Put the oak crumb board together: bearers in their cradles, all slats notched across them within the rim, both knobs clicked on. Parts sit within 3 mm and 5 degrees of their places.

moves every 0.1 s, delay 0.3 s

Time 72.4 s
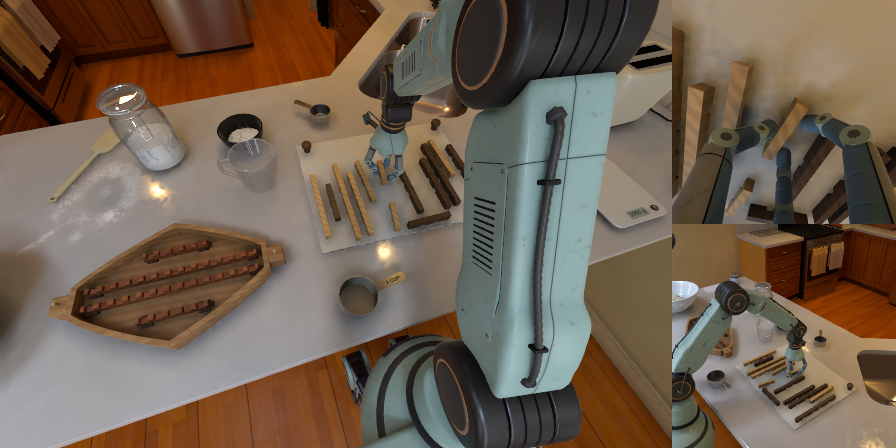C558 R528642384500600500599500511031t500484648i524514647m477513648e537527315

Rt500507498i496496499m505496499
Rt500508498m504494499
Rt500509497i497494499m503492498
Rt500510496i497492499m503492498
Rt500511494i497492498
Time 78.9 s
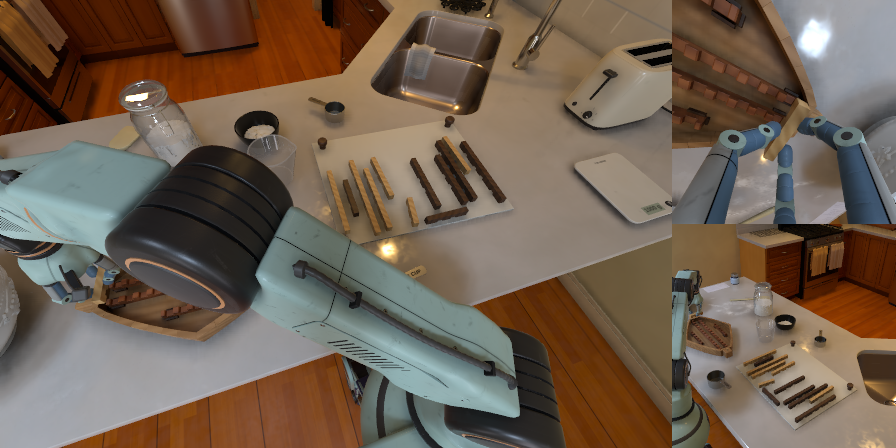C558 R379629295483598495405483473023t500488648i520513647m480513647e472547280

hold
hold
R500501499
R501503498
R501504497501500501500
R500505497
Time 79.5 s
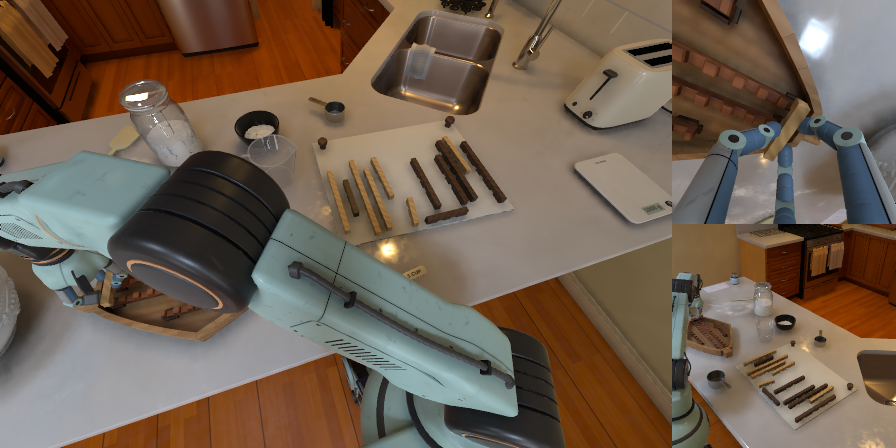C558 R379632295483598495405482473023t500488648i520513647m480513647e472548280

R500505498500500501500
R499506500
R499505500
R500505500
R500504500
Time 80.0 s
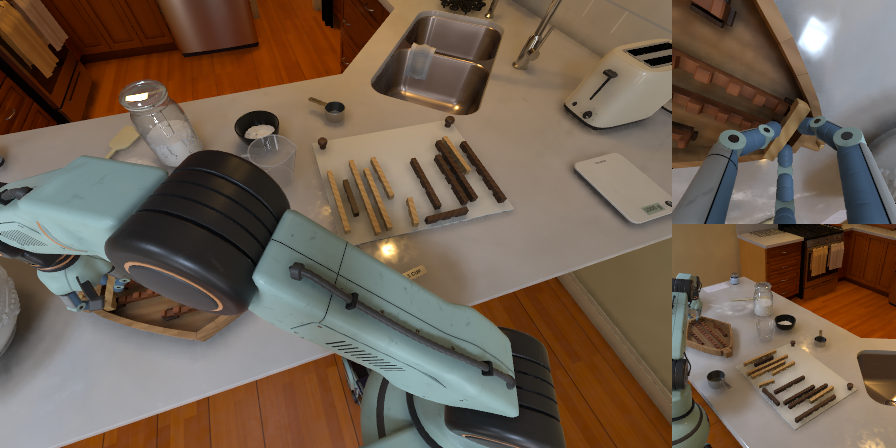C558 R379635294482598495405481473023t500488648i520513647m480513647e472547280

R500503500
R500503500
hold
hold
Rt500507496i499497499m501497499
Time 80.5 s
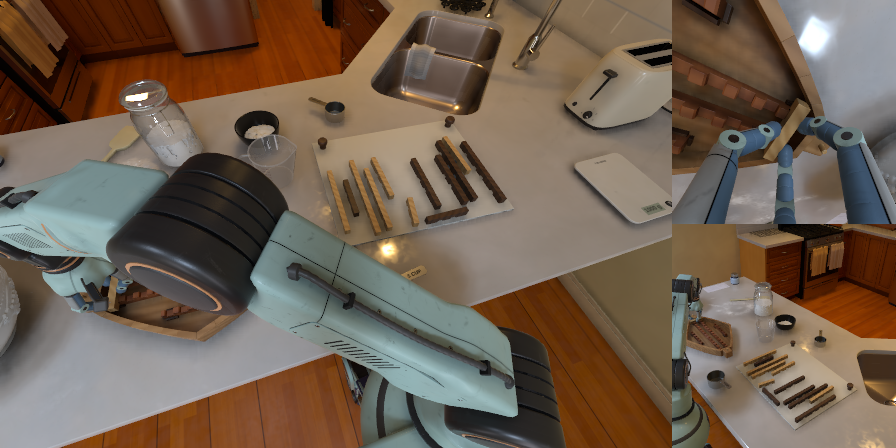C558 R379637294482598495405481473023t500488648i520513647m480513647e471548280

Rt500496499i503502499m497502499
hold
Rt500496499i503501499m497501499
Rt500496499i505502500m495502500
Rt500494501i503501501m497501501
Rt500496501
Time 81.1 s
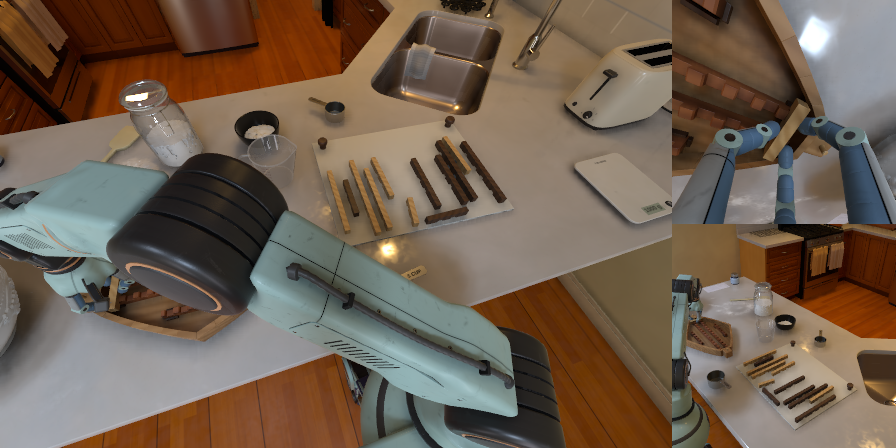C558 R379637294482598495405481473029t500485647i522515646m478515646e471548280

Rt500499500i501500500m499500500
Rt500501500i501499500m499499500
hold
hold
R500488500
R503476501500501500500
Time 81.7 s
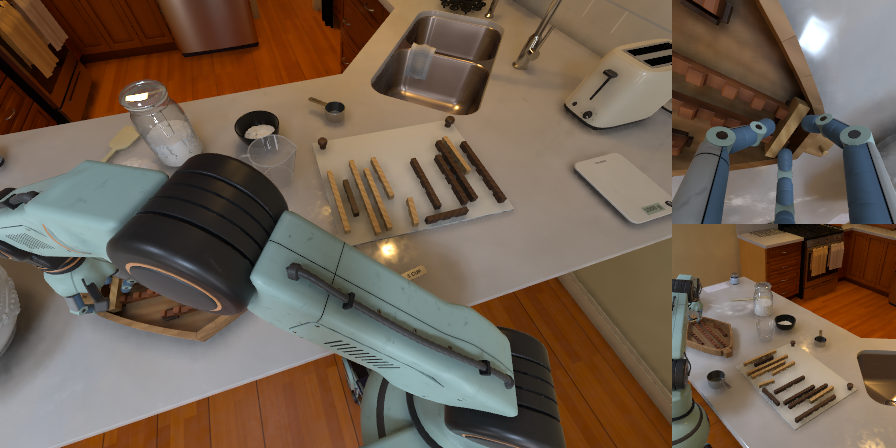C558 R379637294482598495405481473037t500480647i526515647m475515647e471548280

R518473505500502500500
R536477509500503500500
R552483514500506499500
R561491516500510498500
R563496517500513498500
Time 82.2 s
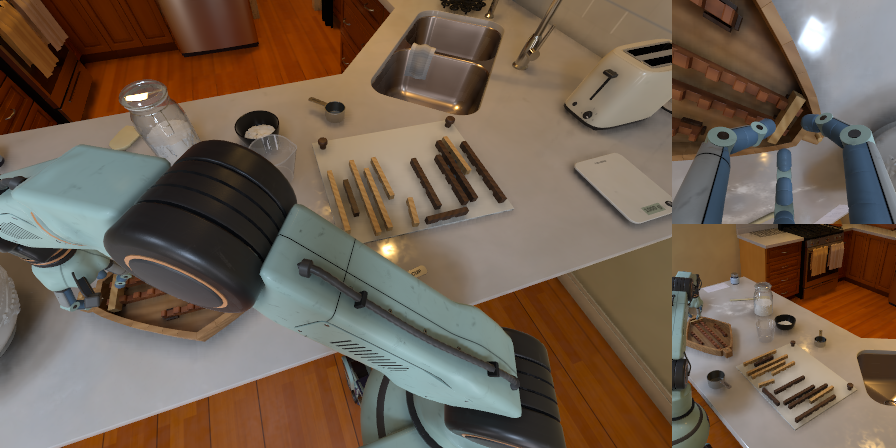C558 R385629296482598496405481475037t500481647i526515647m474515647e480538280

R565499518500516497500
R565500517500518497500
R565500517500518497500
R565500517499518497500
R565500518499518496500
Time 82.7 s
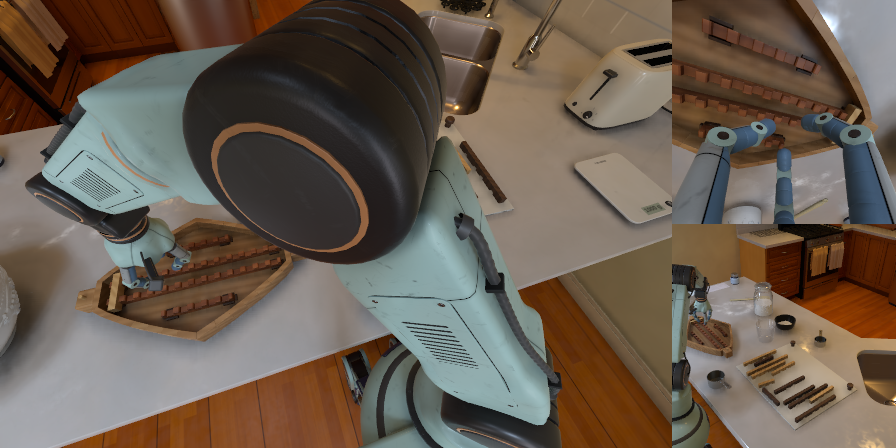C558 R417625305483599500401483498037t500481647i526515647m474515647e503519281

R565500518499518496500
R565500518499518497500
R565501518499518497500
R565501518499518496500
R564500518499518496500
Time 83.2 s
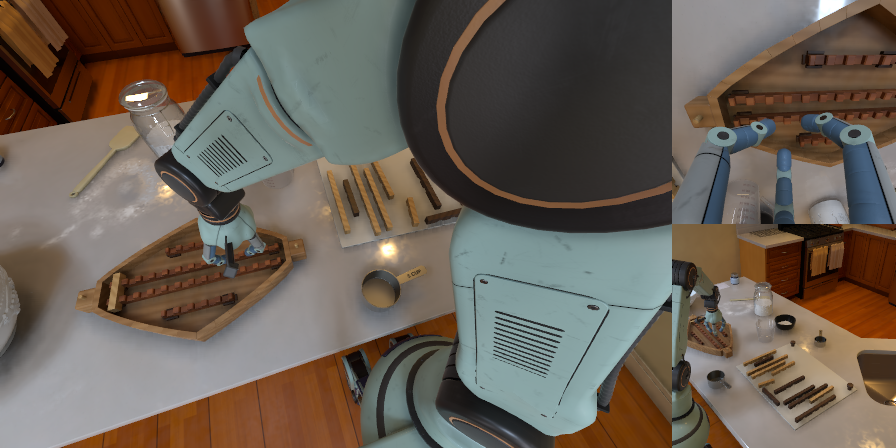C558 R453625315488599503406487531037t500481647i526515647m474515647e524510278

R564500518499518497500
R565500518499518497500
R565500518499519497500
R565500518499519497500
R566500519499518497500
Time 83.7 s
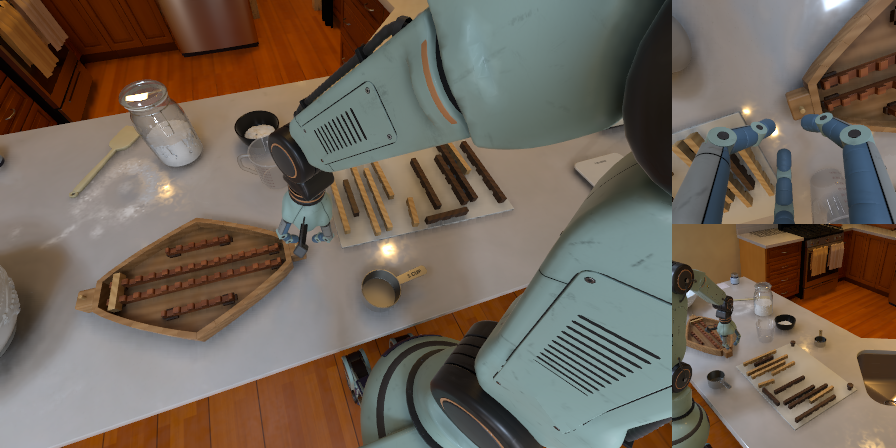C558 R488625325492600504421491560037t500481647i526515647m474515647e538506272

R566500519498518497500
R565500519498518497500
R564500519498518497500
R566501519498518497500
R565503518499515497500
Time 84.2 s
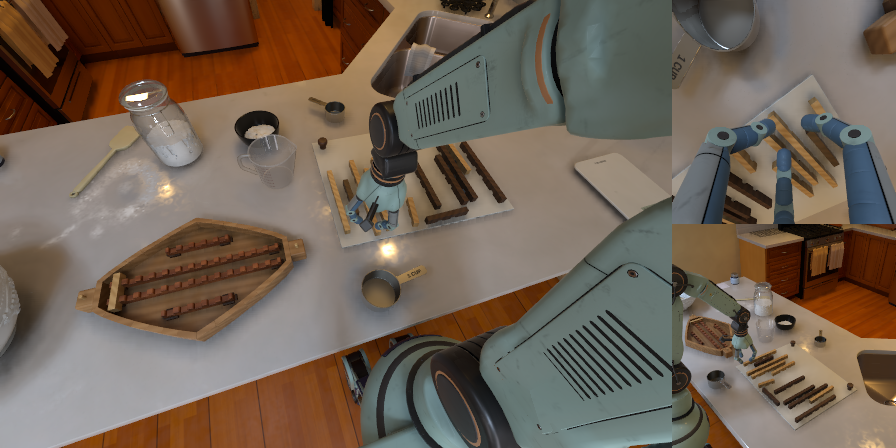C558 R526625336497600502448496585037t500481647i526515647m474515647e542505270

R562505518499512498500
R554509516499508498500
R544514513499505498500
R527518508
R512519504
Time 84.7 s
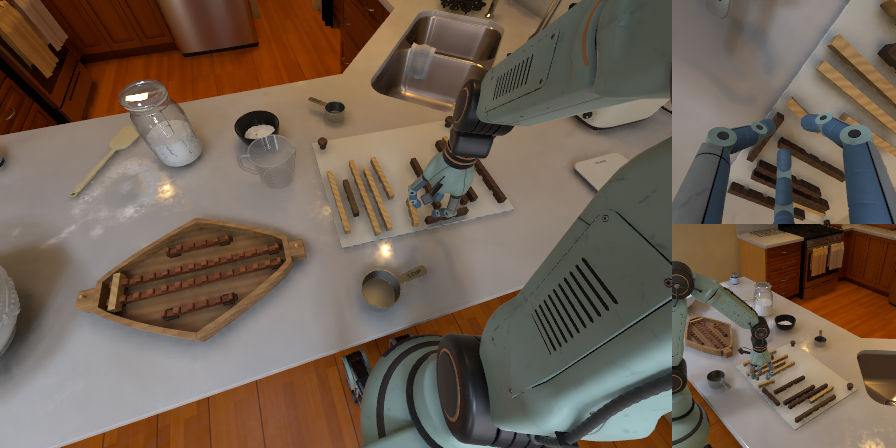C558 R557627345498600500470500595037t500481647i526515647m474515647e546508281

R504512502
hold
hold
R500500500
R500501501
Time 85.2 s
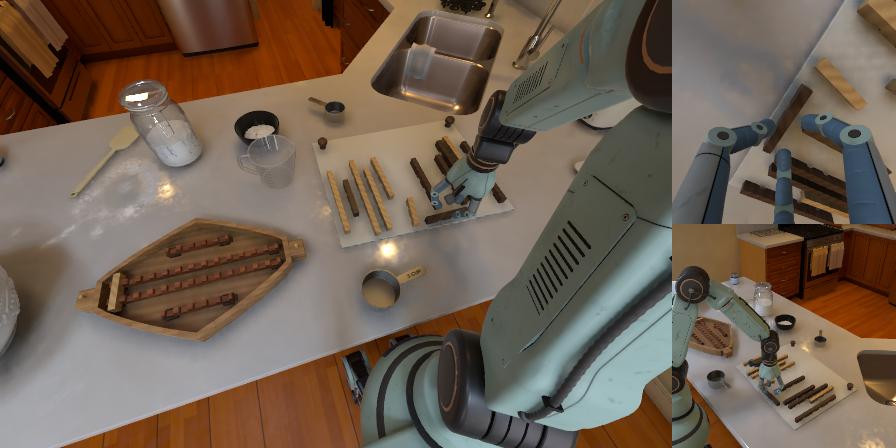C558 R567634348500600499473501596037t500481647i526515647m474515647e549511288

R501506503501500500500
R501511504
R501513503
R501514502
R500512501
R500510500
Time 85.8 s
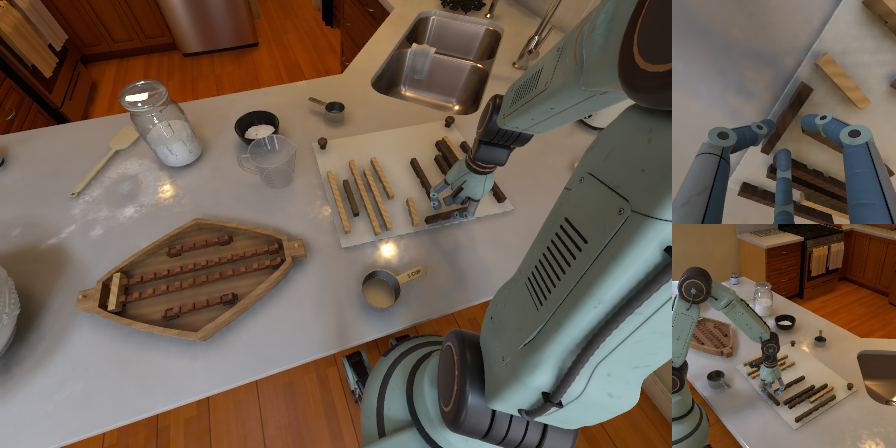C558 R567637349500600500473500596037t500481647i526515647m474515647e550512291

R500505500501500500500
hold
hold
Rt500504501i496498500m504498500
hold
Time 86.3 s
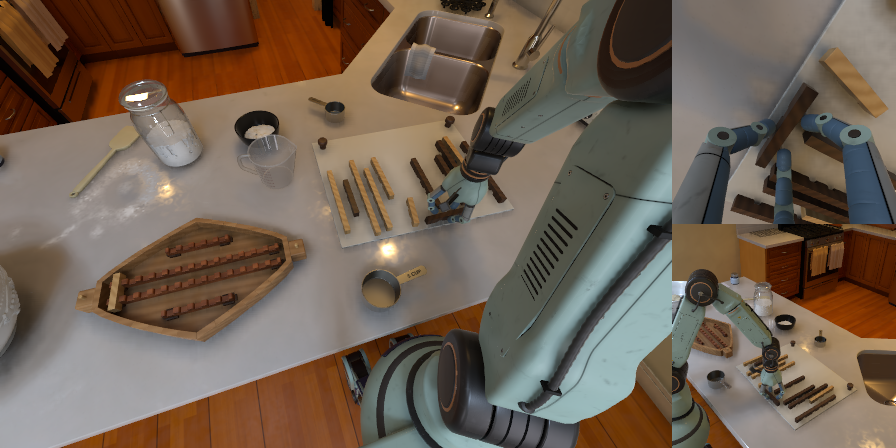C558 R567642349500600501473499596037t500481647i526515647m474515647e550513294

Rt500504501i496498500m504498500
Rt500506499i496498500m504498500
Rt500507499
Rt500508498i497498500m503498500
Rt500509497i496496499m504496499
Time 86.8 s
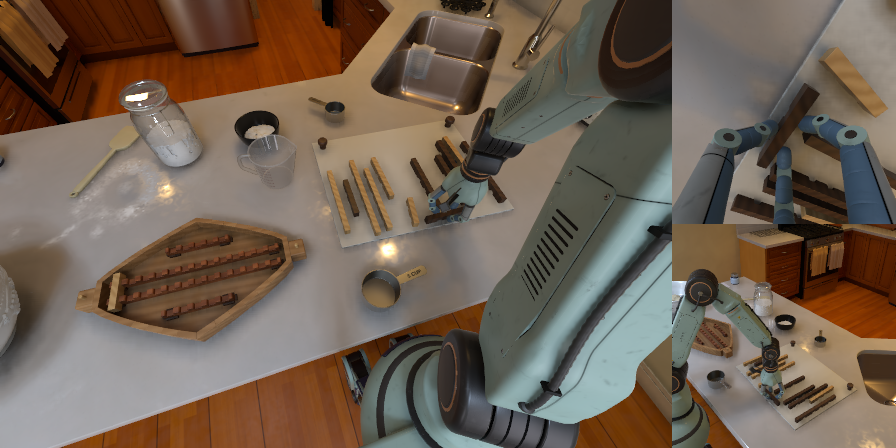C558 R567642349500600501473499596029t500484648i522513647m478513647e550513294

Rt500511495i495494498m505493498
Rt500512493i495492497m504492497
Rt500512494i496491497m504491497
hold
hold
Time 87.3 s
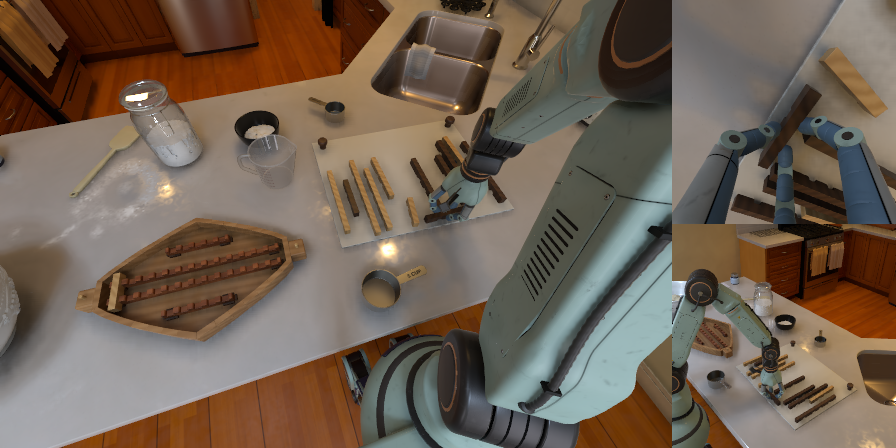C558 R567642349500600501473499596024t500488648i520514647m480514647e550513294

R500488500
R498475499
R489467497
R477466494500498500500
R459474489500494500500
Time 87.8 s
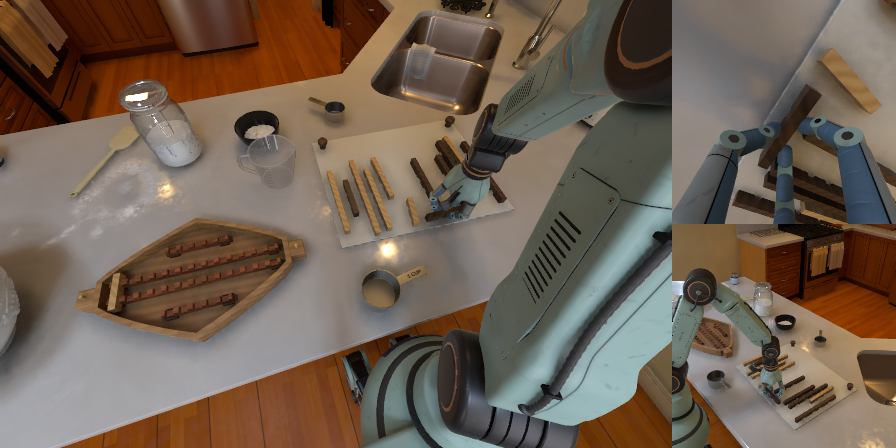C558 R567637349500600501473499596024t500488648i520513647m480513647e549511290

R445485484501491500500
R438492483501487501500
R436496482501484502500
R436499482502482502500
R436501482502481503500
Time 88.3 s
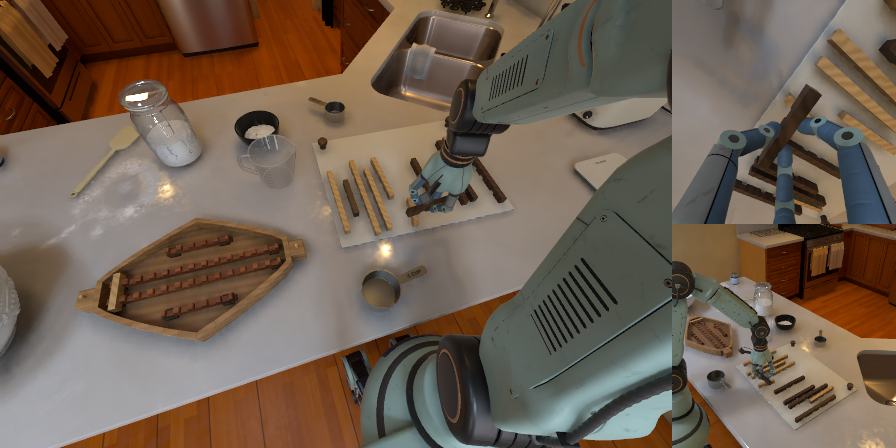C558 R544625343500600503460498592024t500488648i520513647m480513647e543506274

R436501482501481503500
R436500483501482503500
R436501483501482503500
R435501482501481504500
R435501482501481504500
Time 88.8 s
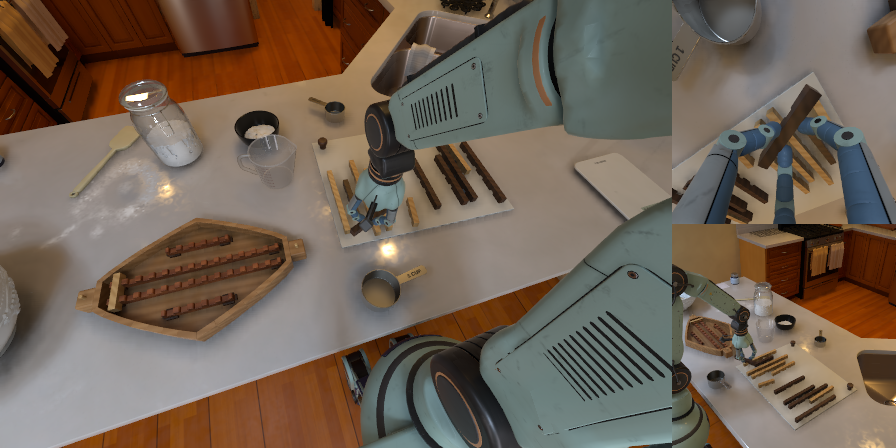C558 R509624332497600506432494573024t500488648i520513647m480513647e541505269

R435500483501481503500
R435501483501481503500
R435501483500481504500
R435501482500481504500
R435501482500482504500
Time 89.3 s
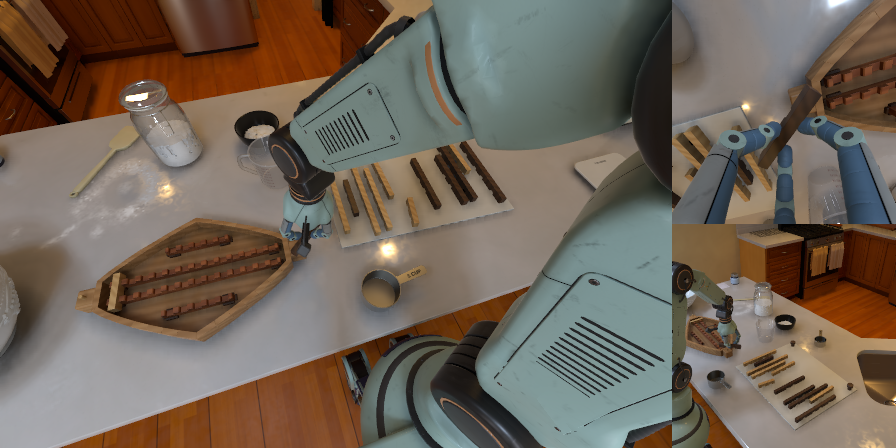C558 R474624322491599506412489545024t500488648i520513647m480513647e533508275

R435501482500482504500
R435501483500481503500
R436501483500481503500
R436501483500482504500
R435501483499482504500
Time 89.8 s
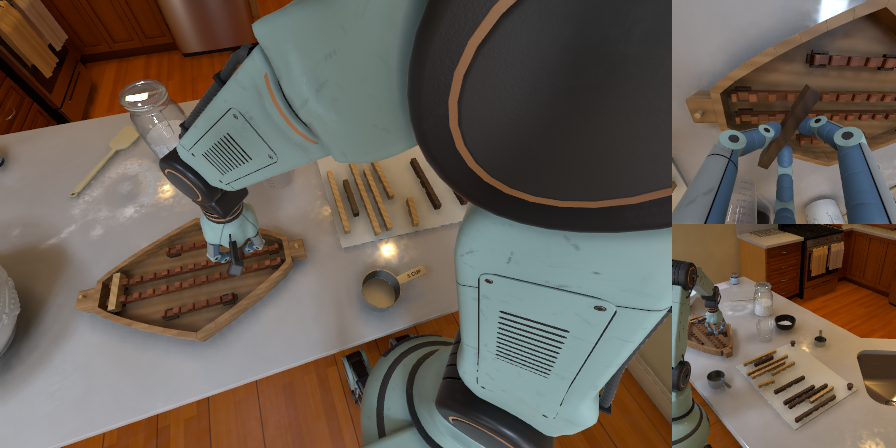C558 R436624311485599502402485509024t500488648i520513647m480513647e515514280

R435502483499482503500
R436504484500484503500
R439506484500488503500
R446509486499492502500
R457512489500495502500
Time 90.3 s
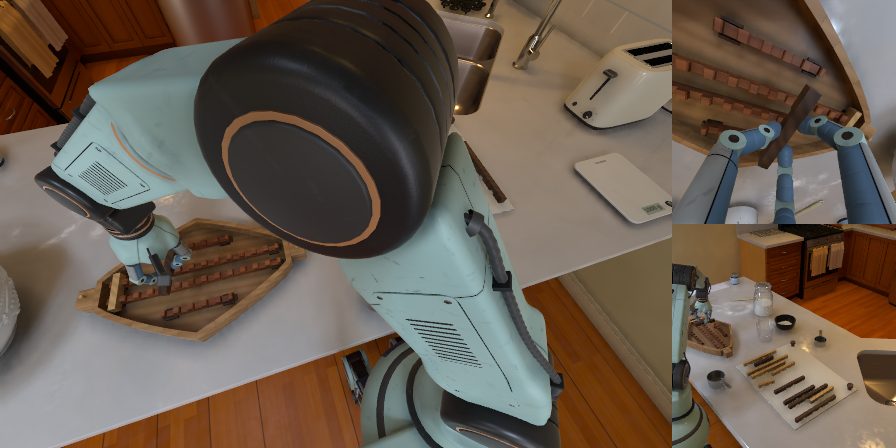C558 R405625302481598496404481481024t500488648i520513647m480513647e493526282

R473517494500498502500
R489519497
R497512499
R499504500
hold
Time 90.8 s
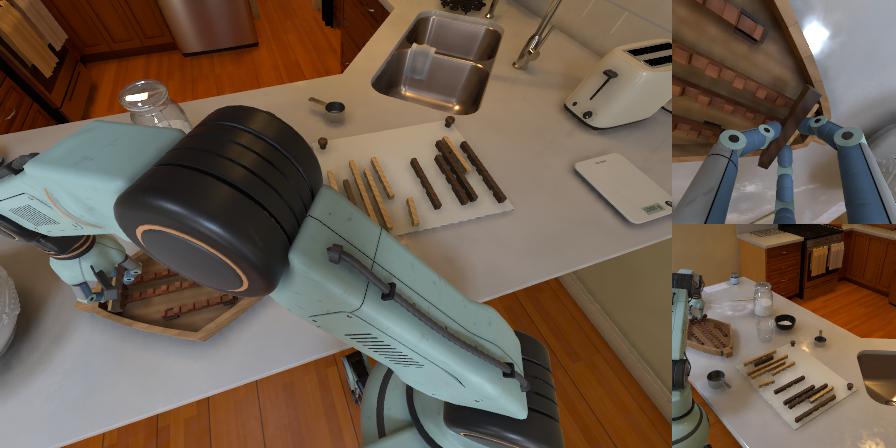C558 R386632297480598494406479473024t500488648i520513647m480513647e478540281

hold
R500502501
R500504501
R500505500
R500506500
R500506500
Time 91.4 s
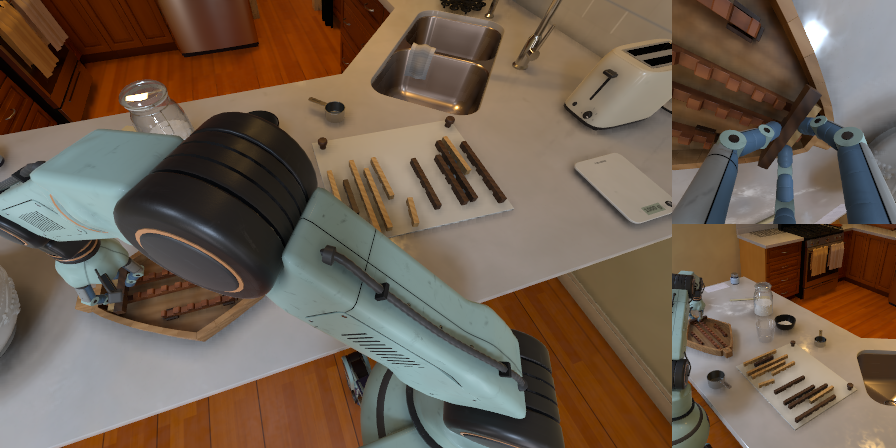C558 R386633297479598494406478473024t500488648i520513647m480513647e478540281

R500506500
R499505500
R499504500
R500504500
hold
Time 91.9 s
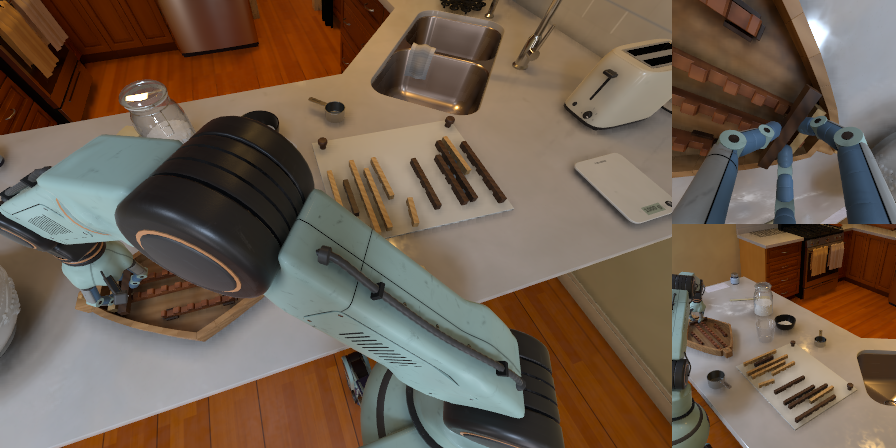C558 R386636297479598494406478473024t500488648i520513647m480513647e477541282

R500501500
R500501500
hold
hold
Rt500496499i503502499m497502499
hold
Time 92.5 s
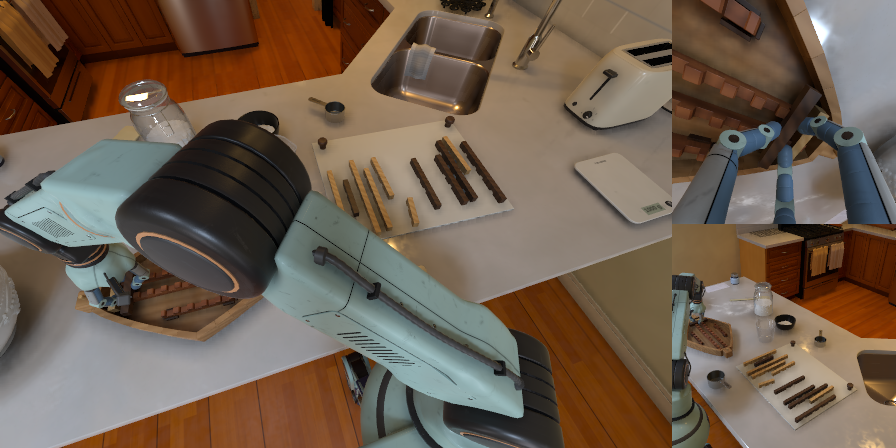C558 R386638297479598494406478473024t500488648i520513647m480513647e477542282

Rt500496499
Rt500496499i505502500m495502500
Rt500494500i504502501m497502501
Rt500496501i503501501m498501501
Rt500498501i501500501
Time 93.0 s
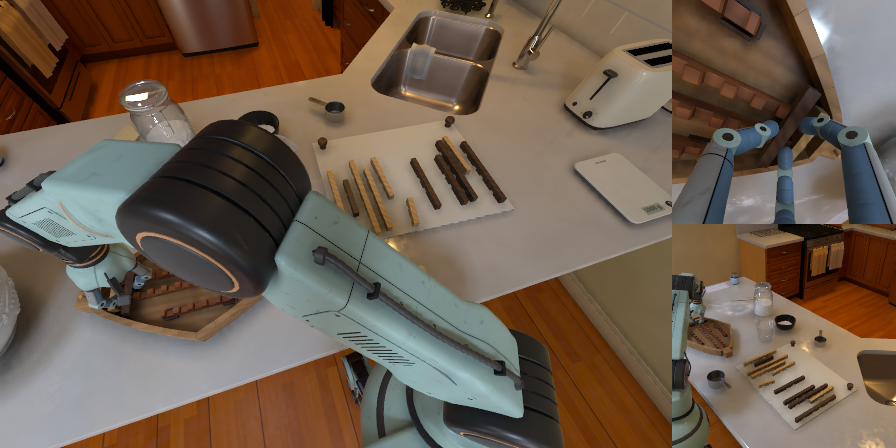C558 R386638297479598494406478473031t500484647i523515646m477515646e477542282

Rm500499500
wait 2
R500488500i499499500
R502477501501501500500i499498499
R514474507501502500500t500501500i500499500
R529476514500503500500m499500500
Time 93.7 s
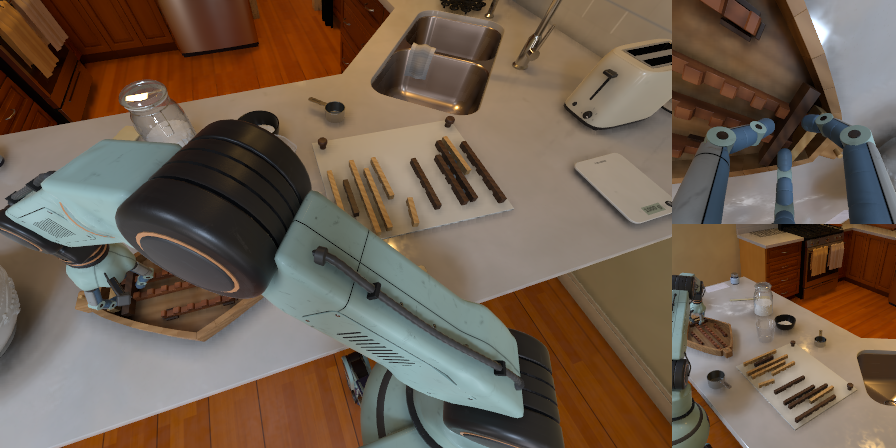C558 R386636297479598494406478473037t500479647i526516647m475515647e477541281

R543482522500508499500
R553490527500513499500
R556495528500519498500
R557497528500524498500
R557499529499528497500
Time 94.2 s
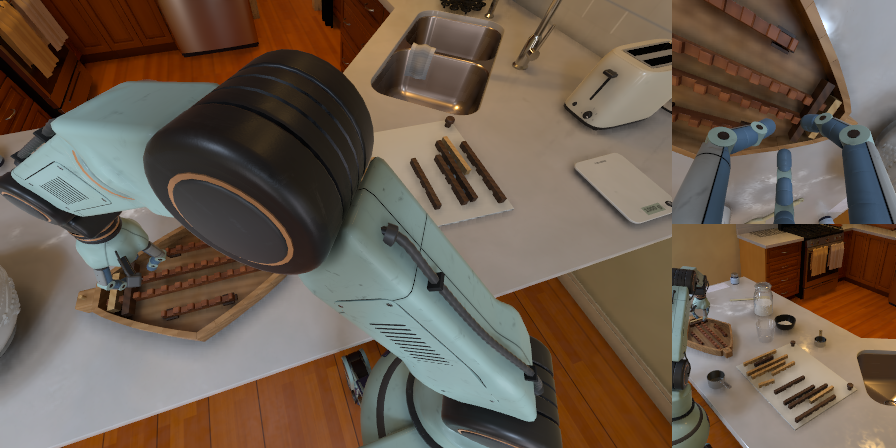C558 R403625306479598498404478485037t500480647i526515647m474515647e492528283

R557500529499529497500
R556500529500529497500
R557500529500530497500
R557500529499530498500
R556500529499530498500
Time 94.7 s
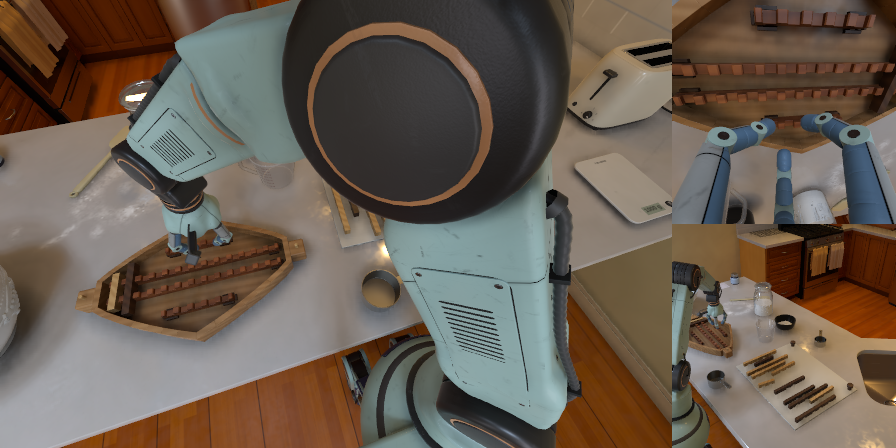C558 R434624322483598506408482534037t500480647i526515647m474515647e510517284

R556500529499530497500
R556500529498530497500
R556500530498529498500
R557500530499530498500
R557500530499530498500
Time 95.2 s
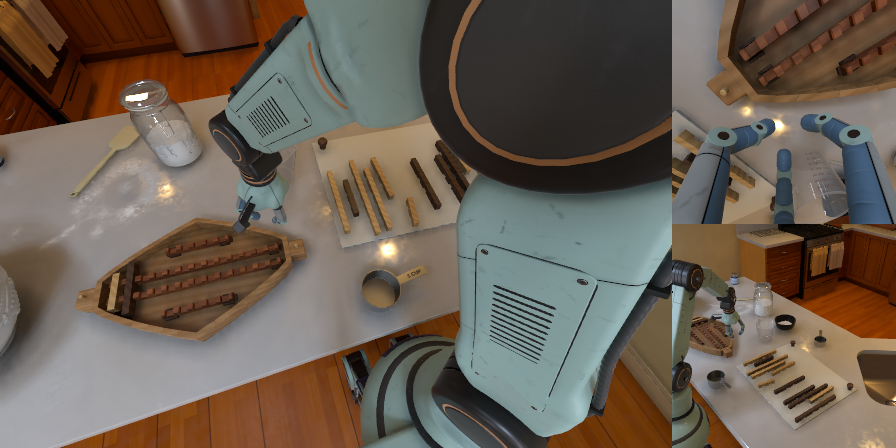C558 R468624340492599511444487582037t500480647i526515647m474515647e524512284

R557500530498530499500
R557500530498530499500
R557499531499530499500
R557499531499530499500
R558500531498530499500
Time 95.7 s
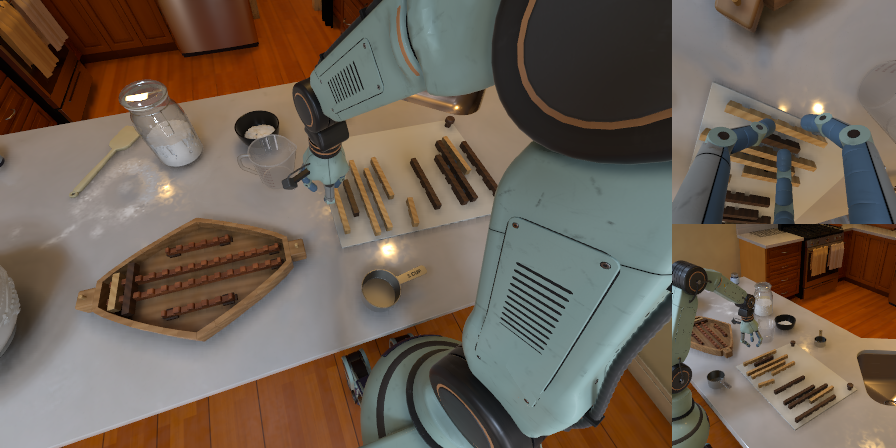C558 R495624355498600510490490599037t500480647i526515647m474515647e532511287

R558501531498530500500
R557500531499530500500
R557500530499530500500
R557500531499530500500
R558500531499530500500
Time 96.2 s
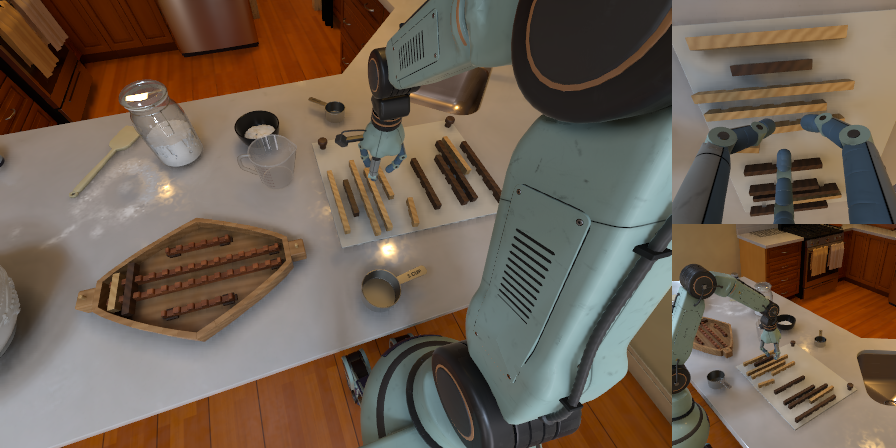C558 R526624371502600506545494589037t500480647i526515647m474515647e538514295

R558500531499529501500
R557500530499528501500
R557501530499527501500
R556503530500521501500
R554506529500516500500
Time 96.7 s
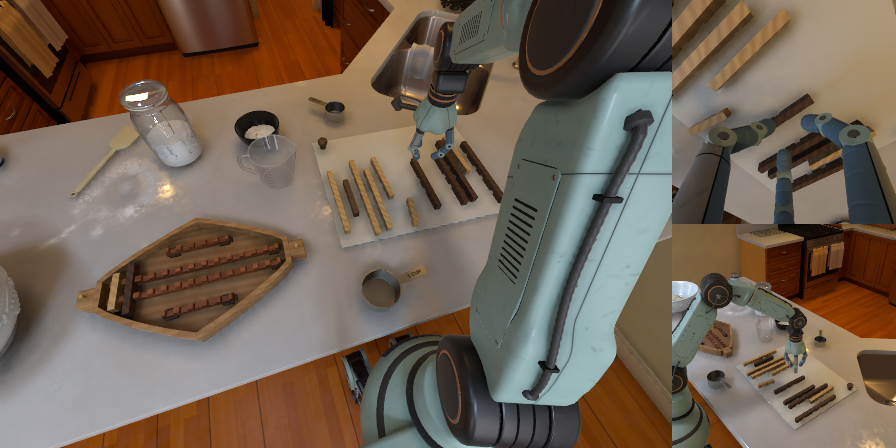C558 R557624388501600501585498553037t500480647i526515647m474515647e548522309

R546509524500510500500
R536512519501505499500
R522516511501502499500
R509518505
R502512501
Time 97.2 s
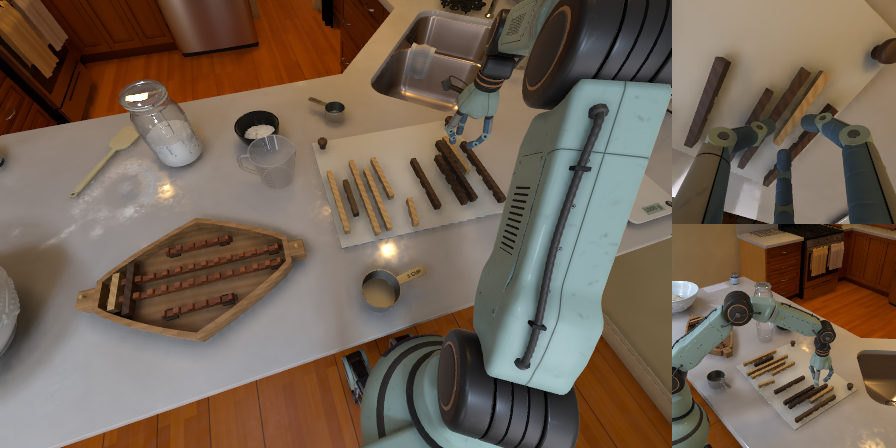C558 R583628402500600500596500528037t500480647i526515647m474515647e561536322

hold
hold
hold
R500500501
R500502501
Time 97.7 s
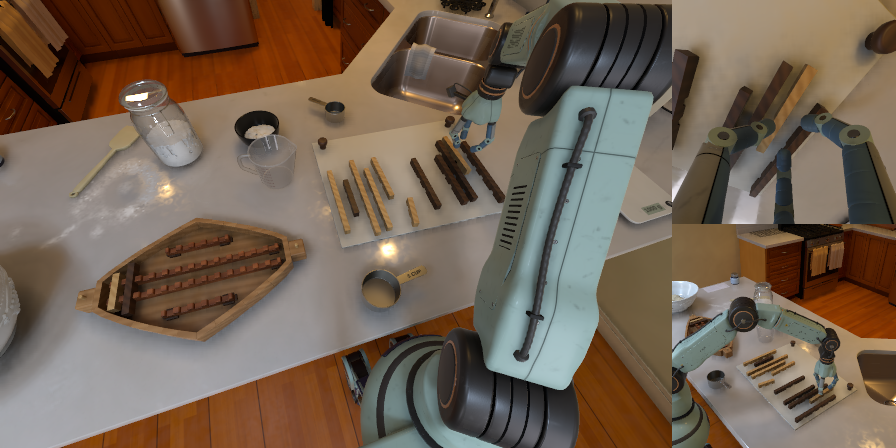C558 R586633403500600501596499528037t500480647i526515647m474515647e562538325

R500504501
R499506501
R499506501
R499506501
R500506501
R500505500
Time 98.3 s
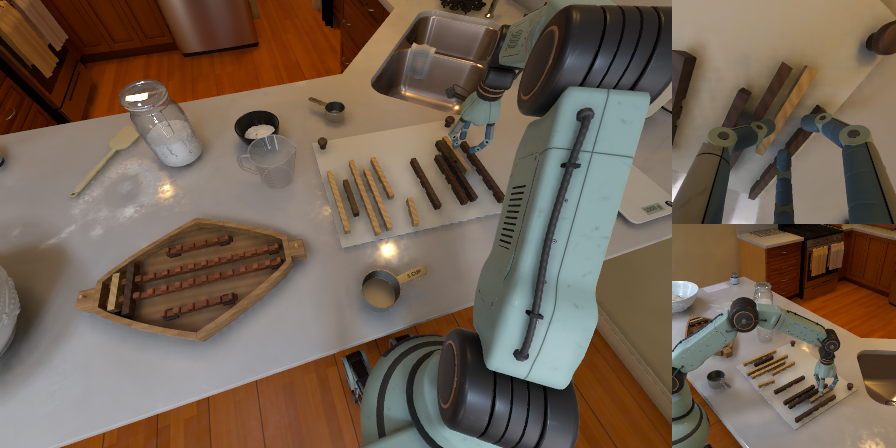C558 R586635403500600501596499528037t500480647i526515647m474515647e562539325

R500505500
R500506500
R500506500
R500505500
R500504500
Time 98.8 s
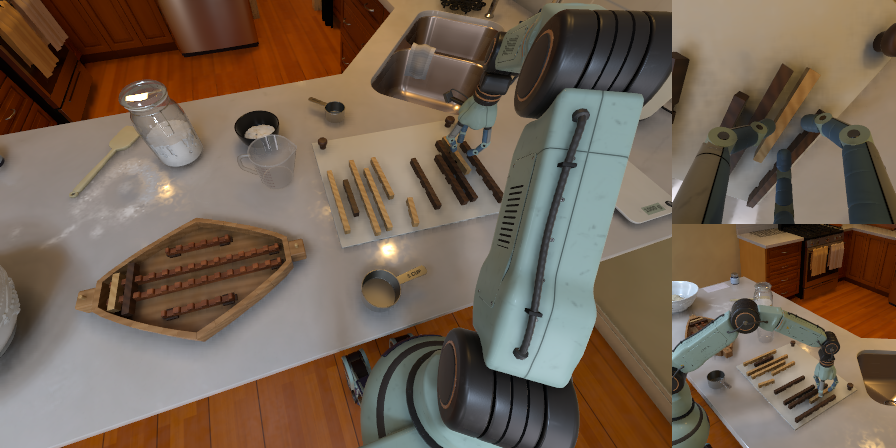C558 R586638404500600501596499528037t500480647i526515647m474515647e563541326

R500504500
R500505500
R500505500
R500504500
R500503500
